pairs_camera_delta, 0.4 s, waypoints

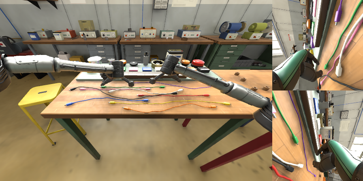R 250 -69 542, 71 48 52, -7 -68 73, 10, tips 15 29 124, 15 64 125, 6 44 74, -10 40 66, -22 39 59. L -203 -50 562, -71 51 49, -1 68 -73, 10, tips 15 -29 124, 15 -64 125, 6 -44 74, -10 -40 66, -22 -39 60. Base. Head 0 27. Camera 1221, 0 -77 -64

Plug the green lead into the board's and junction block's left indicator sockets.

R: position x=+0 y=+0 z=+0 rotation rx=+0.2 ry=+0.1 rz=+0.2 grip=-1 thumb thumb_x=+0 thumb_y=+0 thumb_z=+0 index index_x=+0 index_y=+0 index_z=+0 middle middle_x=+0 middle_y=+0 middle_z=-1 ring ring_x=+0 ring_y=+0 ring_z=+0 little little_x=+1 little_y=+0 little_z=+0 | L: position x=+0 y=+16 z=+13 rotation rx=+0.1 ry=+0.1 rz=-0.1 grip=-1 thumb thumb_x=+0 thumb_y=+0 thumb_z=+1 index index_x=+0 index_y=+0 index_z=+0 middle middle_x=+0 middle_y=+0 middle_z=-1 ring ring_x=+0 ring_y=+1 ring_z=+0 little little_x=+0 little_y=+0 little_z=+0 | base forward=+0 left=+1 turn_left=+0.0
